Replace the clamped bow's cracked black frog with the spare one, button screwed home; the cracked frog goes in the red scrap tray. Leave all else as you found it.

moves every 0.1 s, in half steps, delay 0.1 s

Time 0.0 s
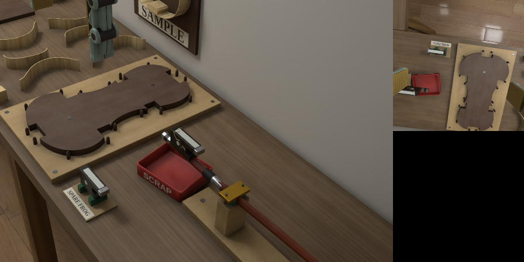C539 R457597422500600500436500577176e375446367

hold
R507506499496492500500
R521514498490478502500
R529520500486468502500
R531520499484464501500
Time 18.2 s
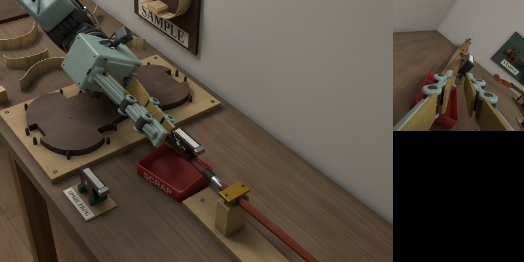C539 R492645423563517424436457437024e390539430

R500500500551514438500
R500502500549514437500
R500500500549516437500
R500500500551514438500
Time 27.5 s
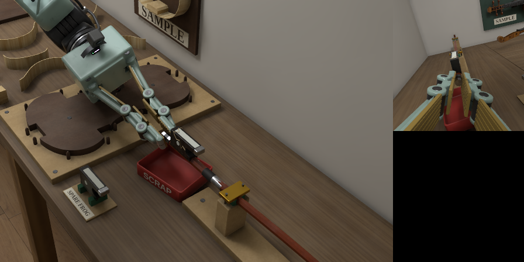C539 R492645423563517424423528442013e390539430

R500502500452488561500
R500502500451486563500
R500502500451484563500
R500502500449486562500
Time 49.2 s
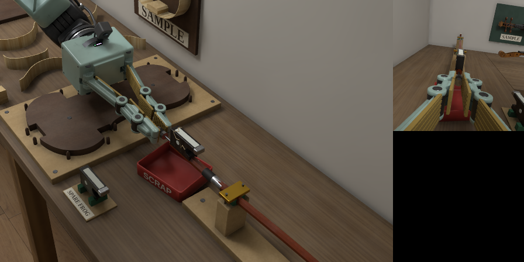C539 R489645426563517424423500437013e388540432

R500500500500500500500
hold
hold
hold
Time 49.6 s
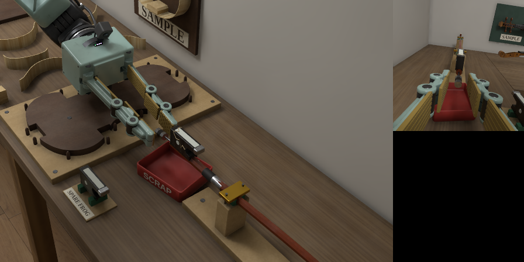C539 R489645426562518424423500437036e388540432

R500494500503500503500
R501478498513500510500
R502464496523500517500
R503464493527500522500
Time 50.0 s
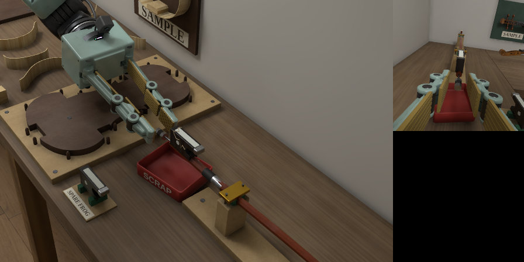C539 R489642426562524425423500436036e388535431

R509472491528500524500
R511474485530500525500
R515476483530502525500
R515480483530502525500
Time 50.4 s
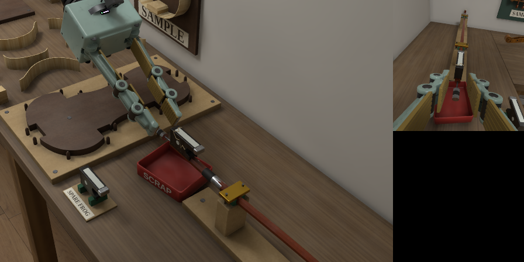C539 R491636423557548433424500436036e388512422

R517484482530502525500
R516482479528500524500
R519482478529500522500
R517484477529500522500
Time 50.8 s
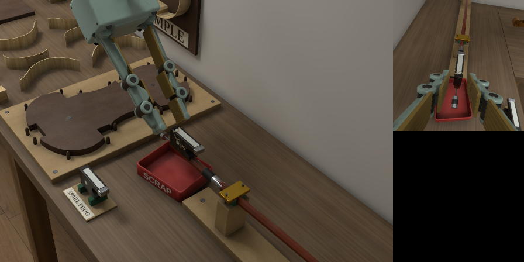C539 R494632420546569444423500436036e391496409

R516484479528500524500
R516486481527500523500
R514488484523500517500
R506494492
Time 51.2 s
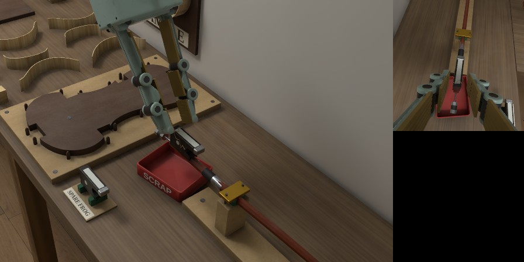C539 R498629415534584459423500436036e396485395

R501500498505500504500
hold
hold
R500514500
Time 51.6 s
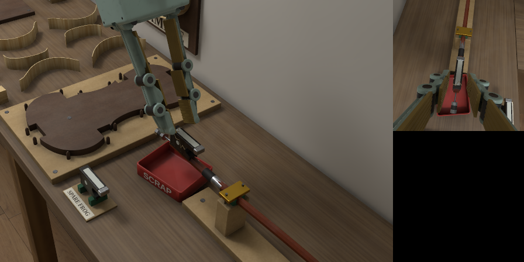C539 R498629415532587462423500436036e397483391

R502528501
R502532501
R500526500
R500514500
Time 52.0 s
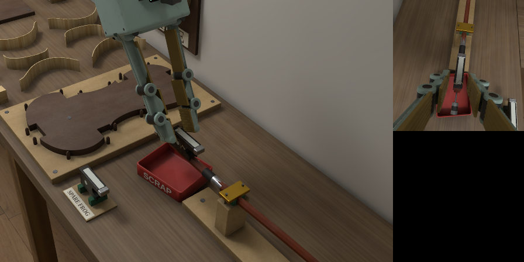C539 R499634415532587462423500436036e398486392

hold
hold
hold
R500500500500502500500
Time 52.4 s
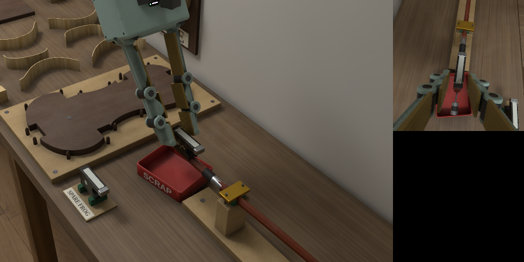C539 R499635415532587462423500436036e399487392

R500500500500502500478
hold
hold
hold
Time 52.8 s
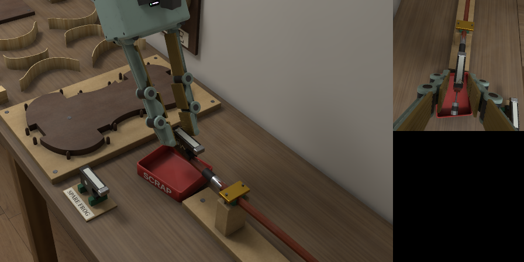C539 R499635415531587461423500437031e399487392

hold
hold
R500496500
R500488500500500500497
R500478500
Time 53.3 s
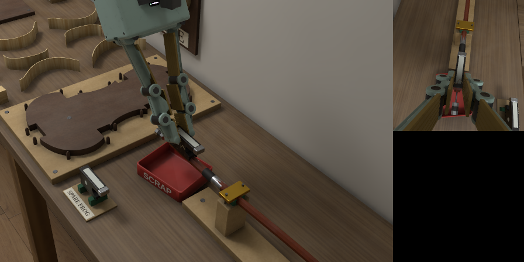C539 R499635415532587461423500437016e399487392

R502468501501504498500
R506470505504514500500
R514480509508526502500
R517492510509534504500
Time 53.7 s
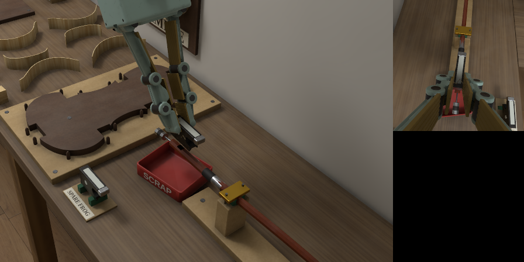C539 R499629415531587462420501440016e398484391

R517498510512536503500
R518498513512534503500
R518498513510534502500
R521498512511536501500
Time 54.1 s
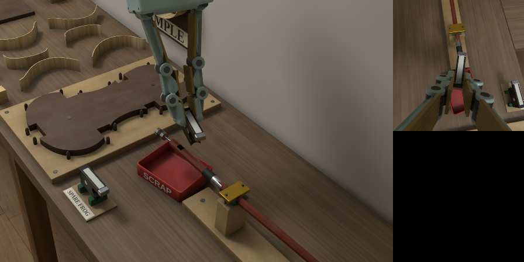C539 R503627418518591462407503462016e404492390

R518498508511536501500
R517496510513534501500
R518500513513534501500
R517500510511536501500
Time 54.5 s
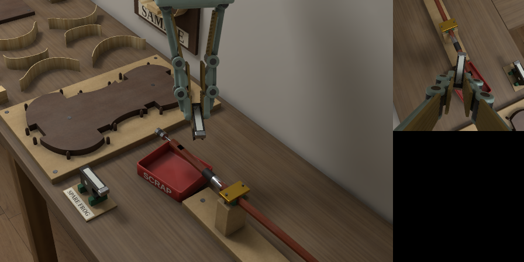C539 R507627420507594466401503489016e410501389

R517502510511536501500
R516504512511534501500
R515502511511534501500
R514508509510536498500
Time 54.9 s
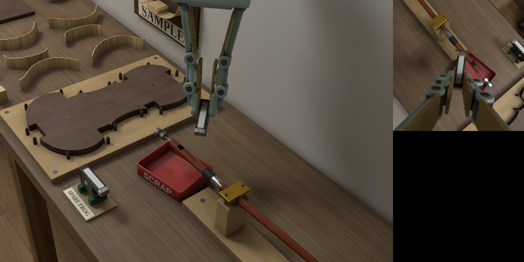C539 R510626423498596473401502516016e416510387

R515508507510536498500
R512510508510536498500
R511514510510536498500
R509516509509536495500
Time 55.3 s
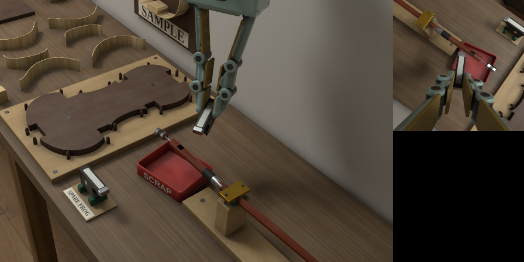C539 R513628425493598481409501542016e420516384

R510518507507536494500
R508522506506536496500
R507528508509536495500
R503540503506530496500
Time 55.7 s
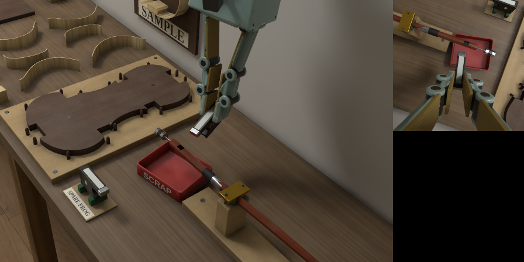C539 R515632427491599488424501565016e422518382

R494552495503520499500
R485556489498510504500
R476536480494504508500
R475514482493502510500
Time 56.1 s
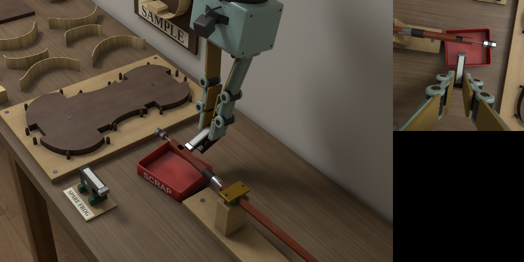C539 R514643426490599491436500577016e424521381

R487506490
hold
hold
hold
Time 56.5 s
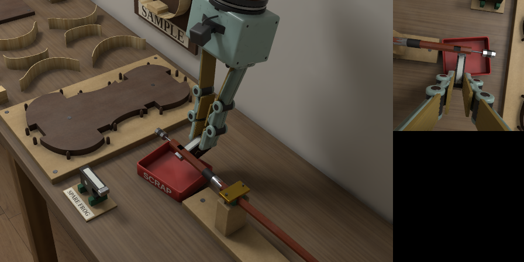C539 R511645423485598488437500578016e425523381

R494504495496498505500
R486506491491496509500
R484508488491496509500
R482506487491496509500
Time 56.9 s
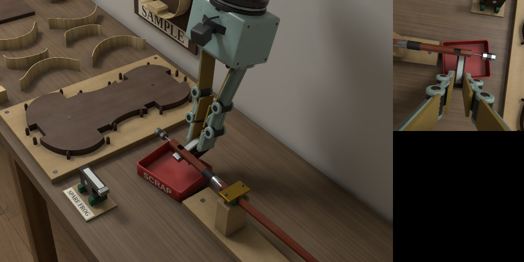C539 R510645423483597485436500577016e425527382

R484508488494498508500
R486514491494498508500
R489510490495500506500
R494512495496500505500
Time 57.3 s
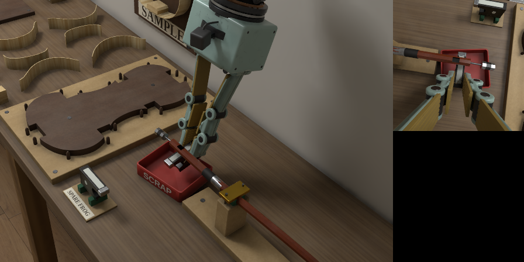C539 R506647420477595480434500575016e426531383

R495516496
R498516499
R500512500
R502514501
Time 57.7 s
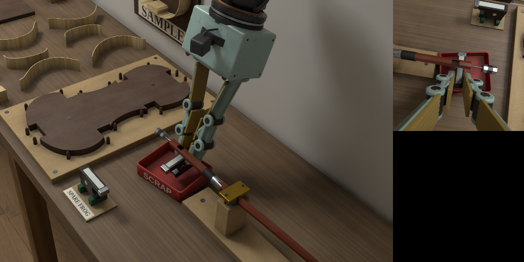C539 R505650419475595479434500575016e427535383

R500514500
R500514500
hold
hold
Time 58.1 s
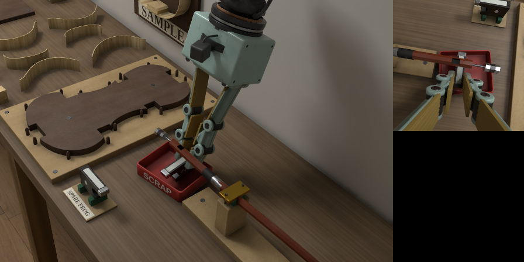C539 R505653419475595478434500575016e427537384

hold
R500500500500500500514
hold
hold
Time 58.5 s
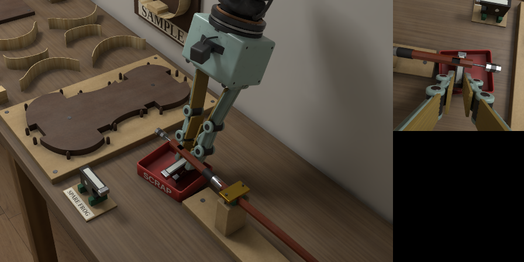C539 R505653419475595478434500575016e427537384

hold
hold
hold
R499498502
R505482504500498500500
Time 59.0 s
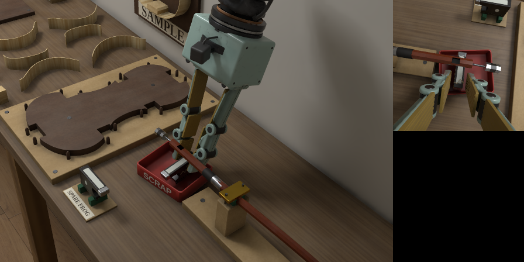C539 R505653419475595478434500575030e427538384

R509460509501496498500
R509442513507488494500
R509434515511478490500
R505432513512472488500
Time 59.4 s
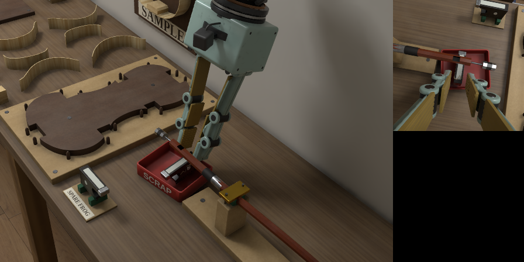C539 R507647421478595479431500572030e426533384

R498440510510468489500
R485454504505466494500
R477468498501464498500
R470482493496464500500
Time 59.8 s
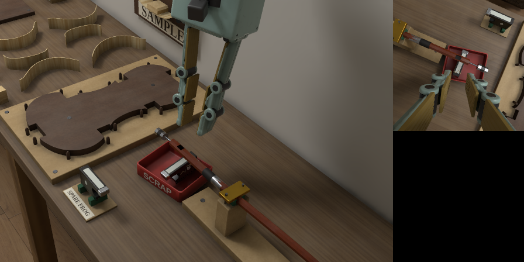C539 R506634423489598482416500554030e419511383

R465488490493466501500
R460490490490466502500
R461494489490466502500
R462496487490466502500
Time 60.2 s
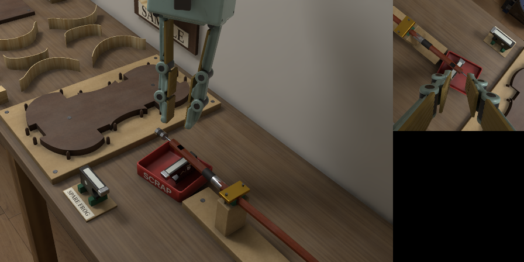C539 R499631421494597476405502530030e412500385

R460496486489466504500
R459500488489466504500
R458504487490466502500
R456506486489466499500
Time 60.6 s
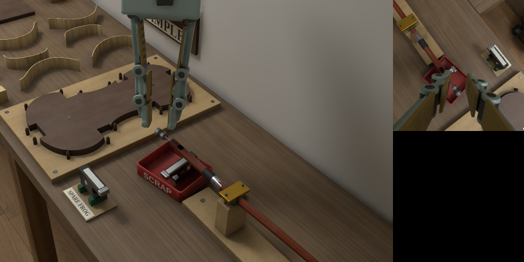C539 R490631418500595469400501504030e405491387

R454510485489466499500
R453518483489466499500
R449522481489466499500
R447526482490466498500
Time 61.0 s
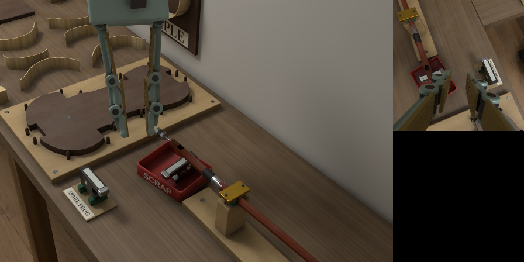C539 R480633414510593464402502478030e397482390

R445528481490466498500
R447528482490466498500
R447526480490468498500
R447528480490468498500
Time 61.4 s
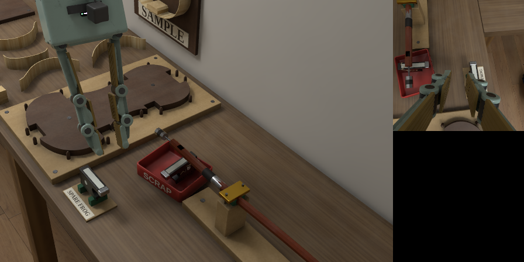C539 R469639410523589462412502453030e389476392

R453524483490470498500
R471514491494482499500
hold
R501500498
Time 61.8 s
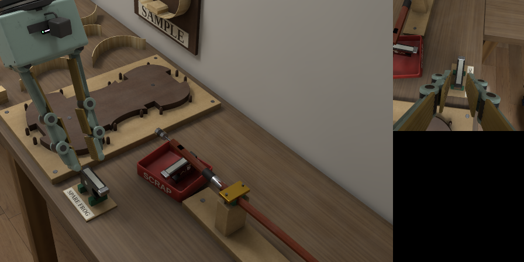C539 R460644407533586462424501435030e384472395

hold
hold
hold
R510524489500502500506
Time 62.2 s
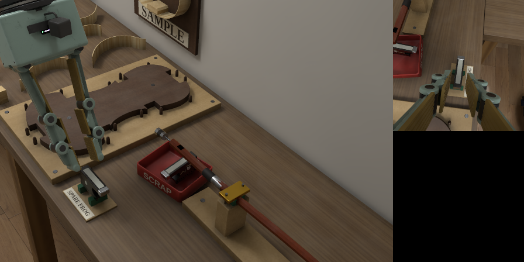C539 R460644407532587462423500436030e384472395

R516548479
R519552478
R514534484
R508516493
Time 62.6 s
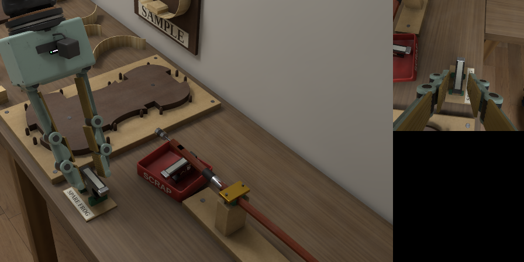C539 R463652403532587461423500437037e389478396

hold
hold
hold
R500502500500500500477
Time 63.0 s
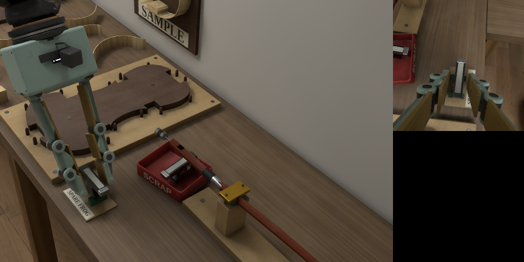C539 R463654402532587461423500437036e390479396

hold
R500500500
hold
hold
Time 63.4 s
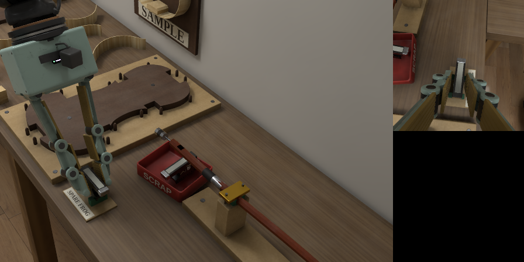C539 R463654402532587461423500437021e390480396

hold
R500498500
R500484500
R502464501
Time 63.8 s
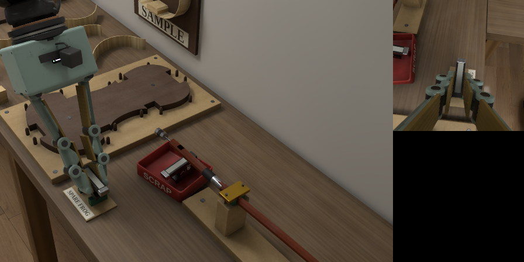C539 R463654402532587461423500437016e390479396

R506444501
R513432501499500502500
R528422506
R546420510
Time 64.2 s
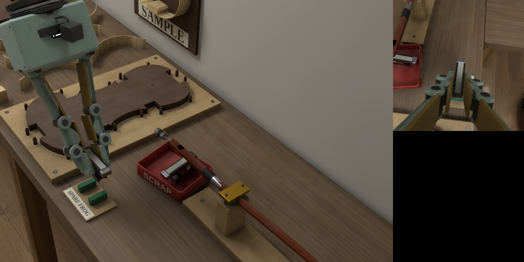C539 R465641403532587462423500436016e387472392

R572444516
R592472520
R604494522
R603500521
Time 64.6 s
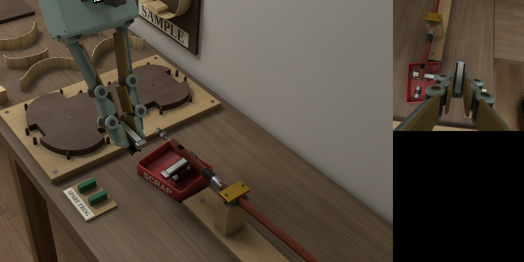C539 R482630406529587461422498437016e389472388

R590502520
R574506517
R550512510
R529522504
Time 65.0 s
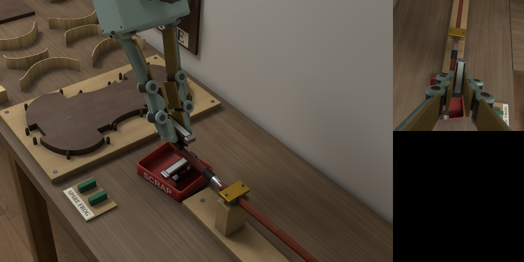C539 R499631411530587461422498437016e398483389

R510518502
hold
R499500502
hold
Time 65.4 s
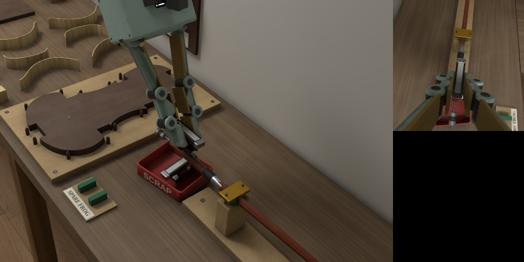C539 R501633411532586461423500436016e400486390

hold
hold
R500502500
R500506500
R500508500
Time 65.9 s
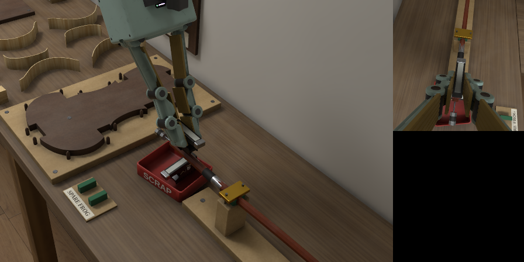C539 R501633411532587461423500436016e400486390

R499508502
R499508502
R500508500
R500508500
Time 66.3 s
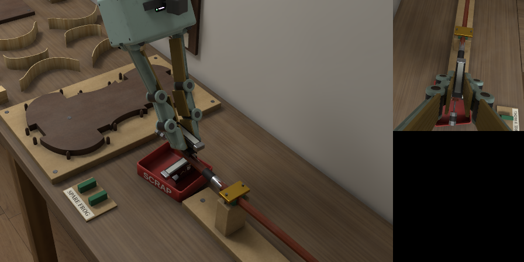C539 R501635411532587461423500436016e401487390

R500508500
R500508500
hold
R500502500
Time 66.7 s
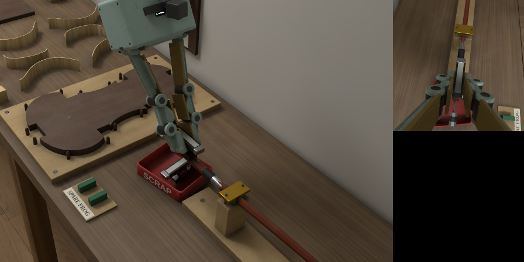C539 R501637411532587461423500436016e401488391

hold
hold
R500502500500500500514
hold
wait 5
